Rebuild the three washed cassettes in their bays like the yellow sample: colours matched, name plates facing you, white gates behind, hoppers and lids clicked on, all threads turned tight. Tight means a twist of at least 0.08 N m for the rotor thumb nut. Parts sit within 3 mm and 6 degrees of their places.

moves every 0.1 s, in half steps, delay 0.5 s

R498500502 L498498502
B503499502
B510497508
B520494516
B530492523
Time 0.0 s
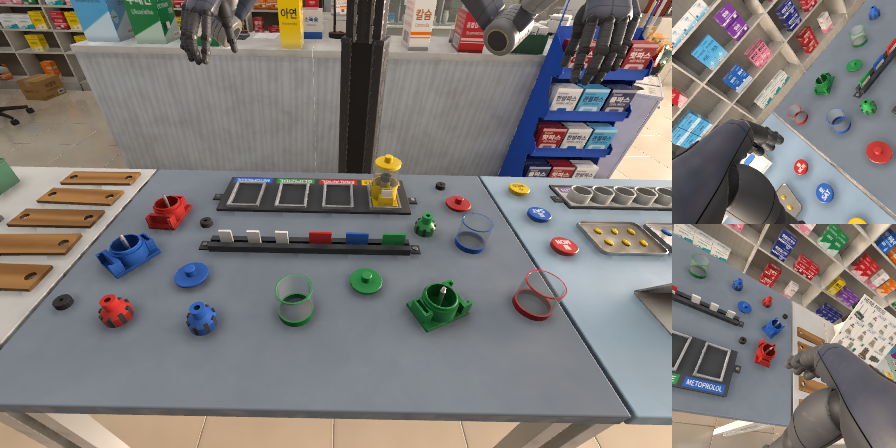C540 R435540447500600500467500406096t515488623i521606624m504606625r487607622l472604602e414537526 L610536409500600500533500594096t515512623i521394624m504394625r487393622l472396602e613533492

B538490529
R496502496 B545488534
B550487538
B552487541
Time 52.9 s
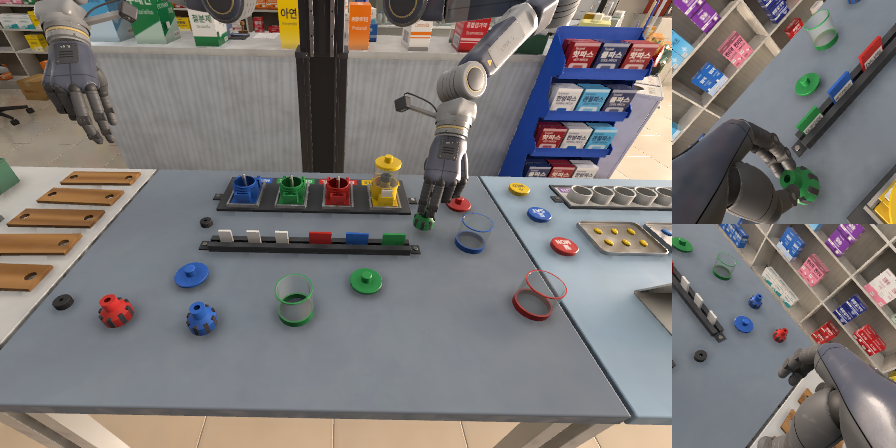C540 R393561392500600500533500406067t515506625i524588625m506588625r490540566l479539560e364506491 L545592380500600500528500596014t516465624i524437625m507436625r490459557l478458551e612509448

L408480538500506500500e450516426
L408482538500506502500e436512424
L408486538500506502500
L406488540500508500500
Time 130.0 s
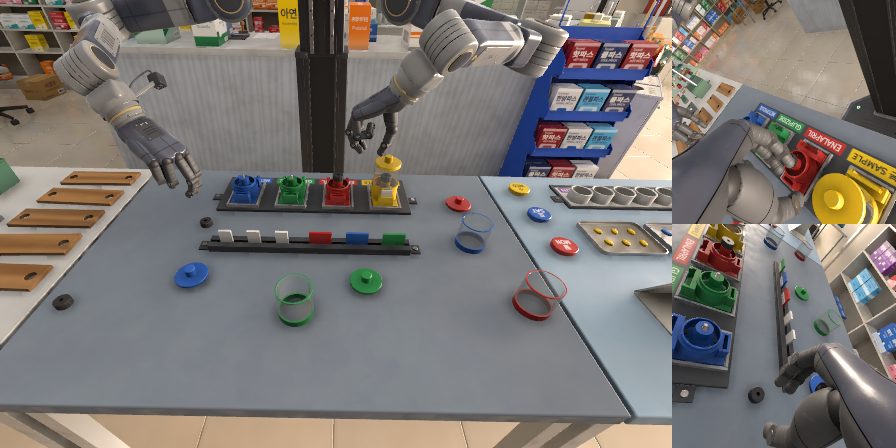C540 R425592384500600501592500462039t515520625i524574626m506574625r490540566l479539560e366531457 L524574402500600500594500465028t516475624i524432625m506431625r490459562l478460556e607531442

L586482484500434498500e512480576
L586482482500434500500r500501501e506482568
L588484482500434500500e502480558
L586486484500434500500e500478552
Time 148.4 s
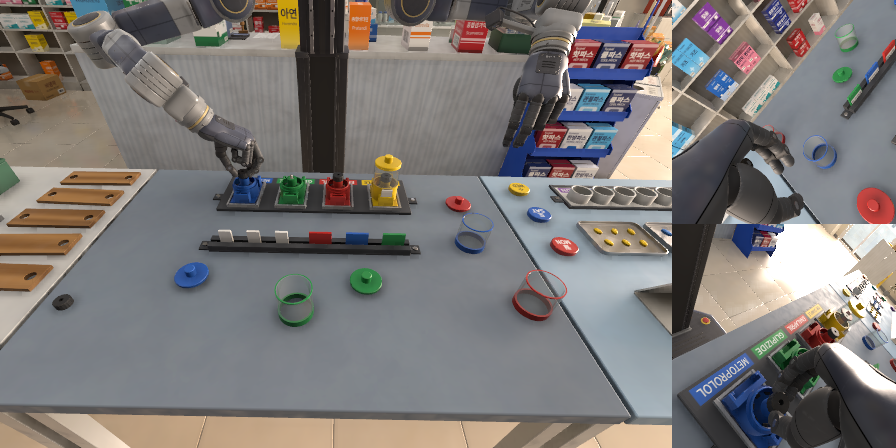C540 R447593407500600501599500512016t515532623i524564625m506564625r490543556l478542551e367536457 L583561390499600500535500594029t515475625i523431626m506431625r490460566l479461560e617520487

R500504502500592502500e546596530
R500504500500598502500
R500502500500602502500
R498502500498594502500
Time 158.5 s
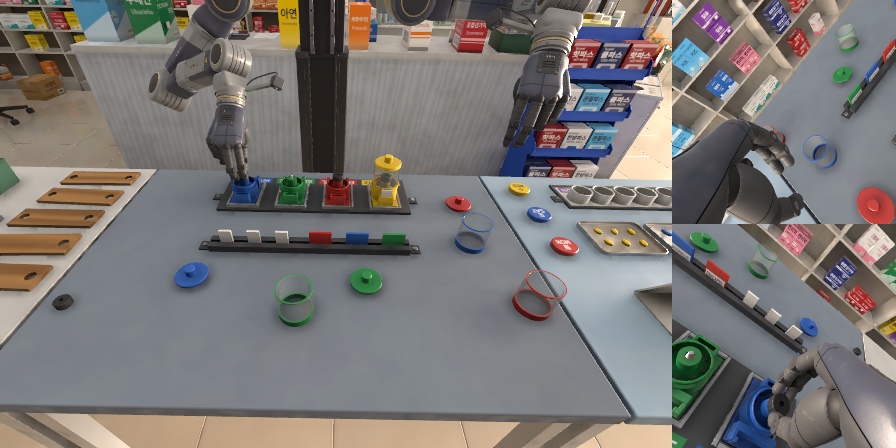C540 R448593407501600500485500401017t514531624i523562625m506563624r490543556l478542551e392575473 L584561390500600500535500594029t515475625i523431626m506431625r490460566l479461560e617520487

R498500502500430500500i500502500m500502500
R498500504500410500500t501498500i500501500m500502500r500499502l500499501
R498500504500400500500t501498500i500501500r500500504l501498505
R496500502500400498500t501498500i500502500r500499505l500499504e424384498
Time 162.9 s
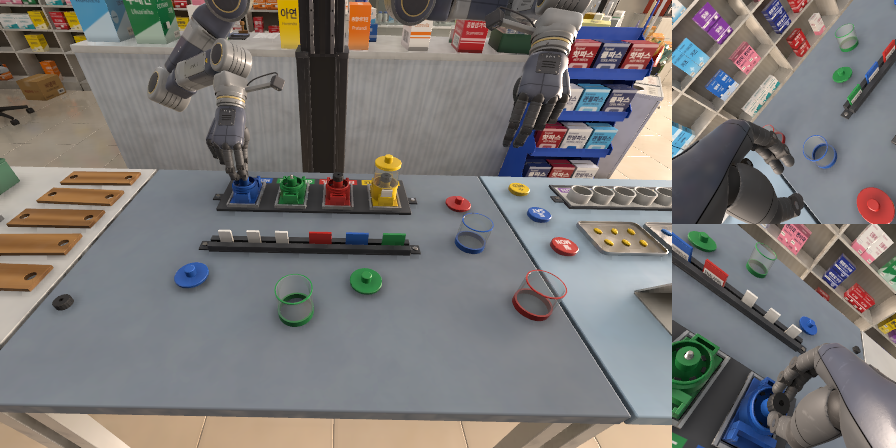C540 R448593407501600499484500401017t515531624i523564625m506564625r490543556l478542551e390574473 L584561390500600500535500594029t515475625i523431626m506431625r490460566l479461560e617520487

R498500502500442500500t500497500m500502500
R496502504500418500500t500496500i500501500m500501500r500499502l500499501
R498502504500400500500m500501500r500499504e410396528
R498500502500398498500i500501500r500501505l501498505
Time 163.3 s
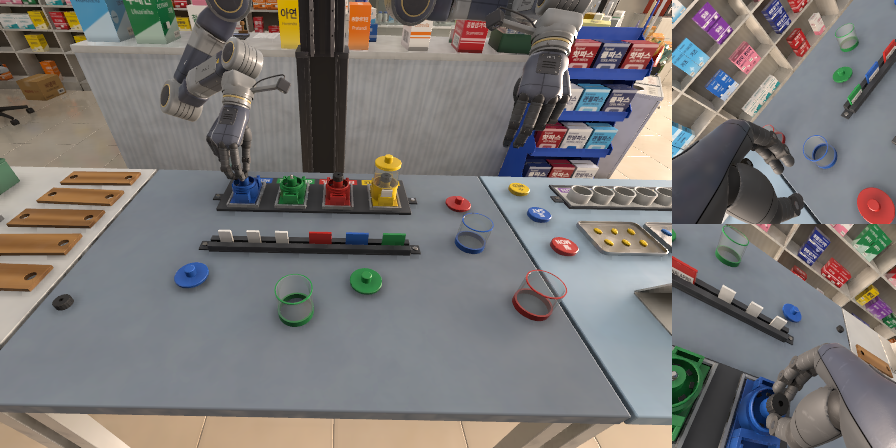C540 R448593407501600500480500402023t515528624i524567625m506566625r490542556l478542551e394576471 L584561390500600500535500594029t515475625i523431626m506431625r490460566l479461560e617520487

R498496500500404498500r500499506l501499504
R498496500500408498500m500501500r500499504e458404462
R498498498500412498500r500499504l501498503
R498498498498410498500l501499503
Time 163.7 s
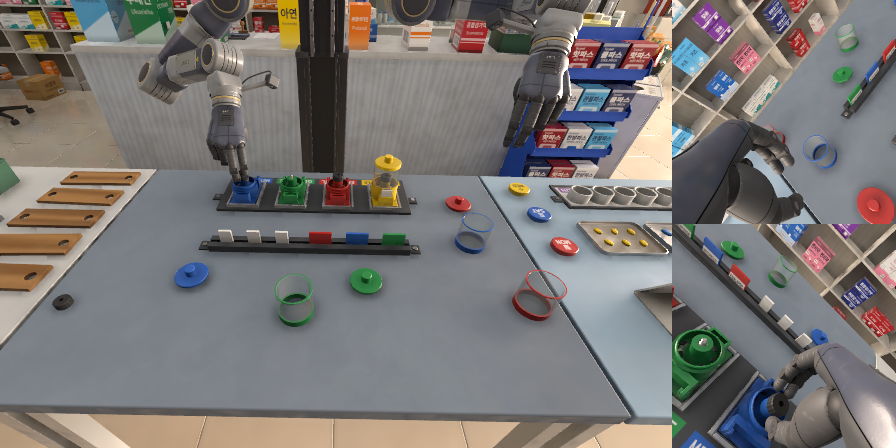C540 R447593408499600501535501406028t515525624i524569625m506568625r490541558l478541552e376559477 L583561390500600500535500594029t515475625i523431626m506431625r490460566l479461560e617520487

R498498500498404498500
R500498502500396498500r500500501l500500501
R502498502500394498500l500500501
R502498500500394500500l500500501e536492394
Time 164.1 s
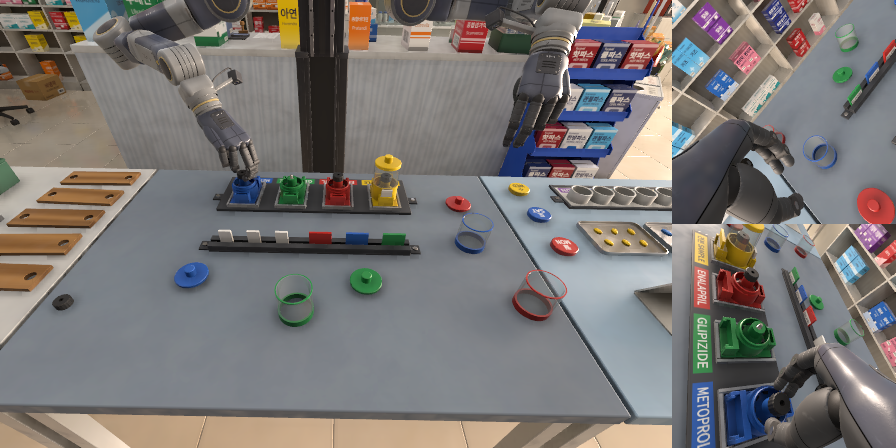C540 R447593407499600501587501451030t515524624i524570625m506569625r490540564l479539556e366538469 L583561390500600500535500594029t515475625i523431626m506431625r490460566l479461560e617520487

R502500502500394500500
R500500502500398500500t500502500i500498500m500498500e550480402
R500500502500414500500t500506499i500499500
R500498502500434500500t500504500i500498500m500497500
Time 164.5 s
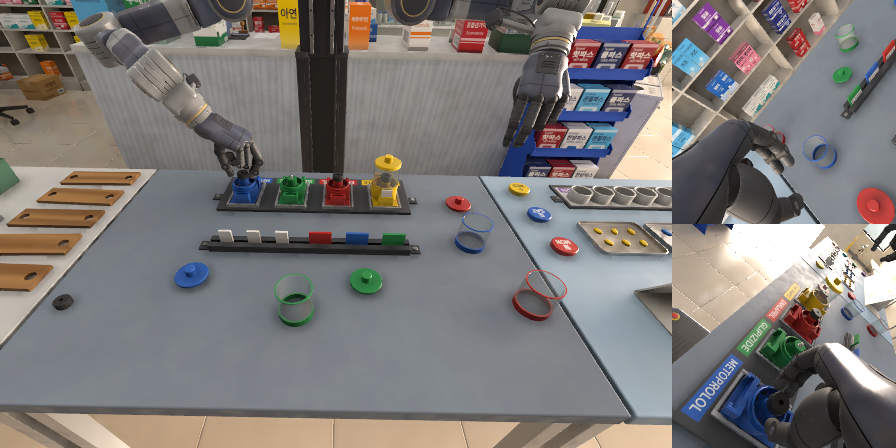C540 R447593407500600500597500526030t515524624i524570625m506570625r490540566l479539558e370537452 L583561390500600500535500594029t515475625i523431626m506431625r490460566l479461560e617520487

R500500502500464500500t500504500i500497500m500496500
R498502502m500496501
Rt500502500i500496500
Rt500501500i500501500m500500499
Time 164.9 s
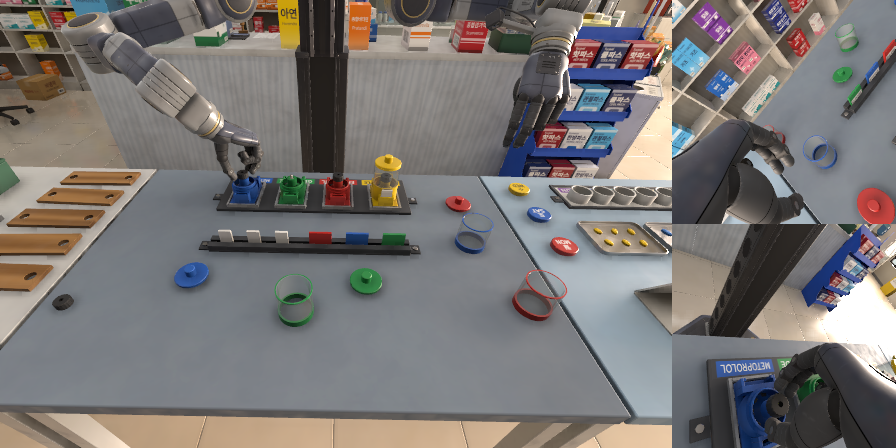C540 R447593407500600500553500585027t515526624i524569625m506568625r490540566l479539559e380534431 L584561390500600500535500594029t515475625i523431626m506431625r490460566l479461560e617520487

Rt501508498i500498499m500497498r500500499l500501499
Rt501515495i499495498m500494497r500500497l500500497
Rt502518494i499493498m500492497l501500497
Rt501515495r500500497l501501497
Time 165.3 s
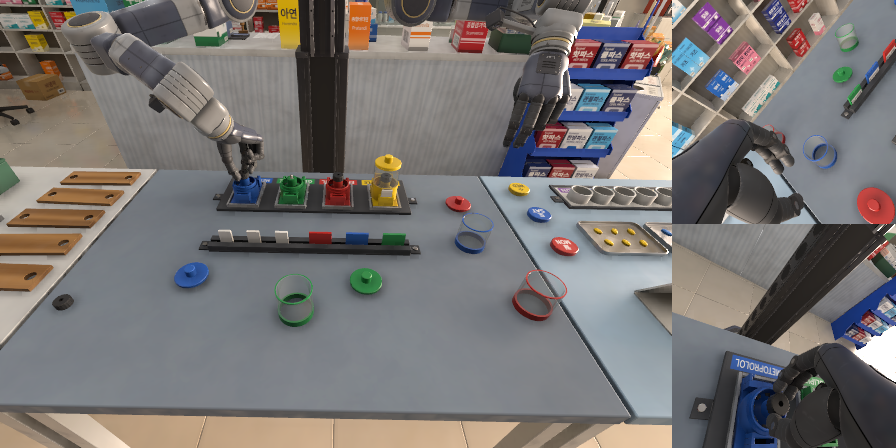C540 R447593407500600500538500592021t515529624i524565625m506565626r490540566l479539559e382533428 L584561390500600500535500594029t515475625i523431626m506431625r490460566l479461560e617520488

Rt500511497i499494499r500500497l501501498
R500500502500512500500r500500497l500500498e494496506
R498502502500542500500i499495499r500500497l500500498
R498502502500570500500m499493498r500500497l500500498
R498502502498590500500t502514496i499495499l500501498e452516580
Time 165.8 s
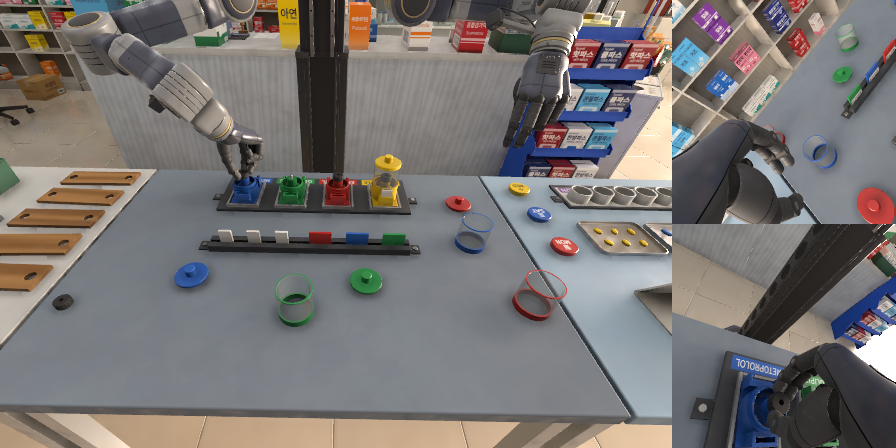C540 R447593407500600500539500592018t516532623i524565624m506565625r490540563l479539556e382533428 L584561390500600500535500594029t515475625i523431626m506431625r490460566l479461560e617520487

R496504502498602500500t503516495i499494498m500491497r500501498
R496504502500606500500t503518494i499492498m500490496l500501499e456512604
R498504502500608500500l500501499
R498504502500608500500r499501499
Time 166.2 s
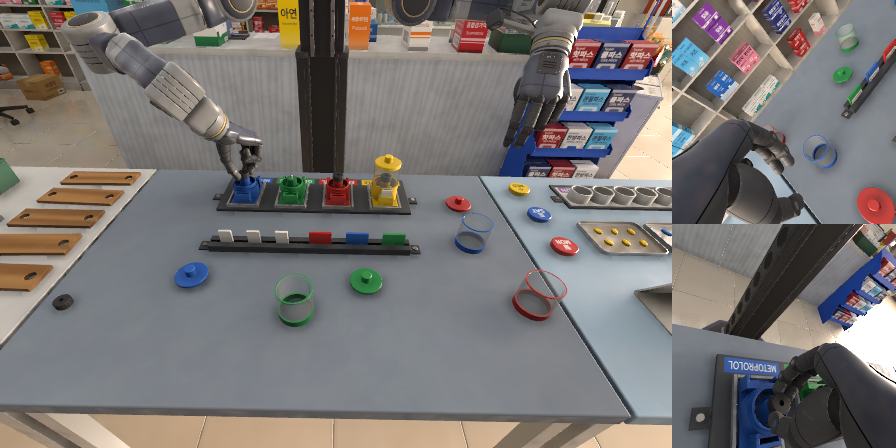C540 R447593407500600501564500577018t514532624i523564625m506565625r491540559l479540553e378535435 L584561390499600500535500594029t515475625i523431626m506431625r490460566l479461560e617520488

R498504502500604500500l500501499
R498504502500594500500e496514570
R498504502498588500500r500501499e506532560
R498504502500588502500e520560548
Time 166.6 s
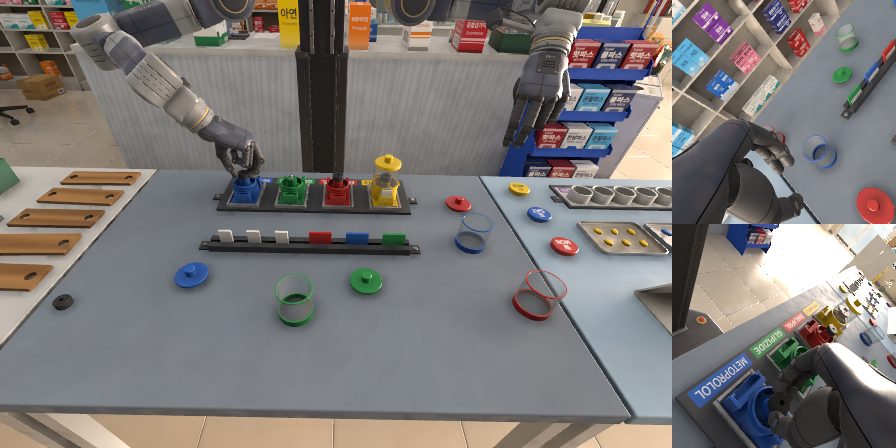C540 R447593407500600501600500508017t514532624i524564625m506564624r491541557l479541552e368537456 L584561390500600500535500594029t515475625i523431626m506431625r490460566l479461560e617520487

R498504502500590502500
R498504502500596502500
R498504500500602502500
R496502500498598502500
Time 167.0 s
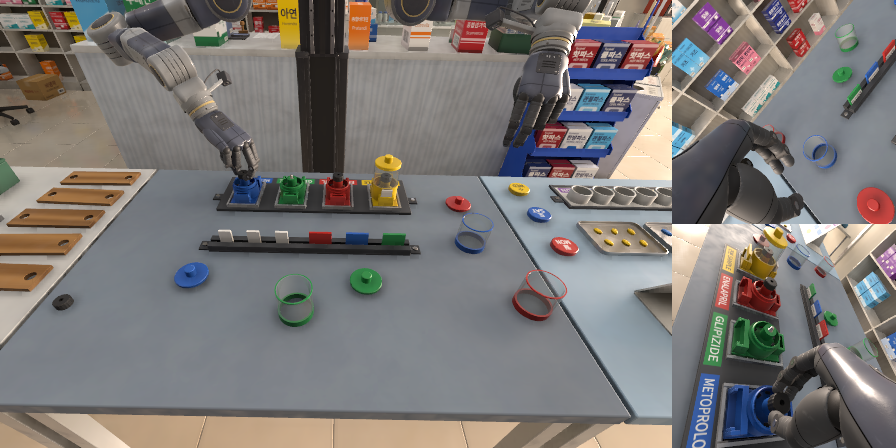C540 R447593407500600501579500439017t515532624i524564625m506564624r490542556l478542551e367541473 L584561390500600500535500594029t515475625i523431626m506431625r490460566l479461560e617520487

R496502500498584502500
R498502500500556502500
R498502502502526502500
hold
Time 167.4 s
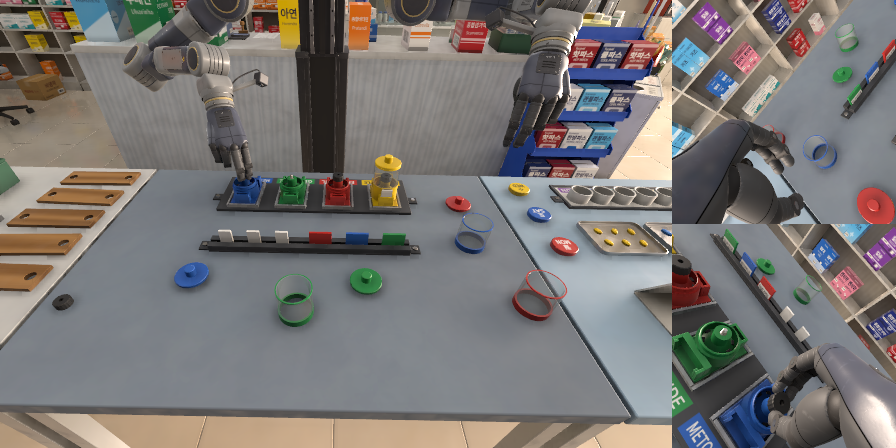C540 R448593407501600501520500402017t515532624i524564625m506564624r490542556l478542551e379563476 L584561390500600500535500594029t515475625i523431626m506431625r490460566l479461560e617520487

hold
R496500502t502514496i499494498m500493498r500501500
R496498502t501505499i500498500m500498500
Rt500499500i500501500m500501500r500499500
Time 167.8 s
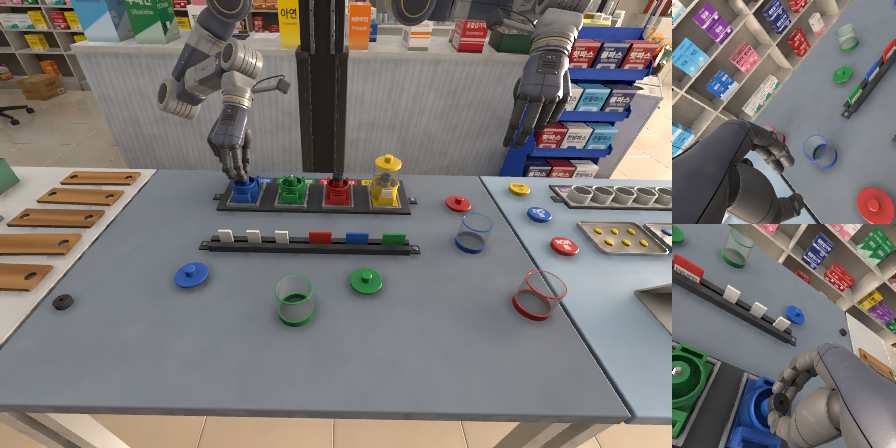C540 R448593407501600500477500403017t515532624i524564625m506564624r490542556l478542551e393576471 L584561390500600500535500594029t515475625i523431626m506431625r490460566l479461560e617520487

R498498502500494500500t500498500i500502500m500502500r500499500
R498498500500466500500t500497500i500503500m500503500
R496500500500436500500t500497500i500503500m500503500
R496500502500414500500i500502500m500501500
